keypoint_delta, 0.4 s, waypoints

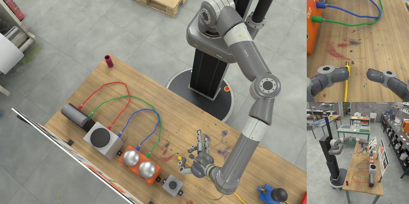R 80 1216 217, -50 71 50, 63 -9 77, 30, tips 0 -27 158, 30 125 157, 0 25 160, -30 125 157. Base. Camera 1297, -6 92 38, 100 7 0

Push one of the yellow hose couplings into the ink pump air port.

R486515487512508504515507501t500500500m500501501r500502498 B500500501
